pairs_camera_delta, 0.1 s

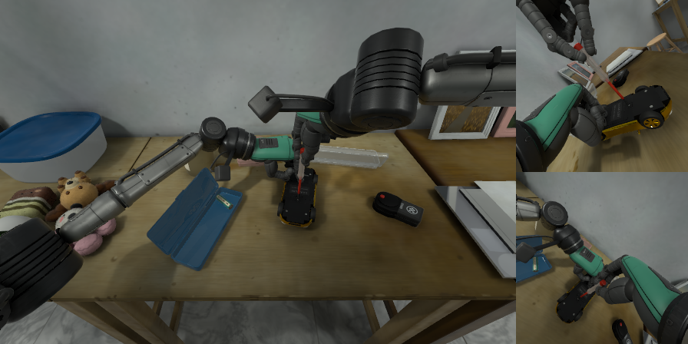R 84 -27 409, 1 65 76, -10 -76 65, 0, tips 15 42 124, 25 57 126, 6 54 125, -10 43 56, -22 42 51. L 94 16 533, 51 62 60, -86 39 32, 0, tips 21 -44 80, 17 -51 125, 6 -43 74, -10 -40 66, -22 -39 60. Base. Head 5 25. Camera 419, -2 -75 -66

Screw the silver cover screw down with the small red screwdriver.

R: position x=+2 y=+6 z=+6 rotation rx=-0.4 ry=+3.8 rz=+3.3 thumb thumb_x=+6 thumb_y=+18 thumb_z=-7 index index_x=-4 index_y=-16 index_z=-7 middle middle_x=+0 middle_y=-4 middle_z=-2 ring ring_x=+0 ring_y=-1 ring_z=+0 little little_x=+1 little_y=-1 little_z=+0 | L: position x=+0 y=+7 z=+6 rotation rx=-0.3 ry=-0.3 rz=+0.5 thumb thumb_x=+0 thumb_y=+0 thumb_z=+0 index index_x=+0 index_y=-1 index_z=+0 middle middle_x=+0 middle_y=+0 middle_z=+0 ring ring_x=+0 ring_y=+0 ring_z=+0 little little_x=+0 little_y=+0 little_z=+0 | base forward=+0 left=+0 turn_left=+0.0 | head pan=-0.2 tilt=+0.0
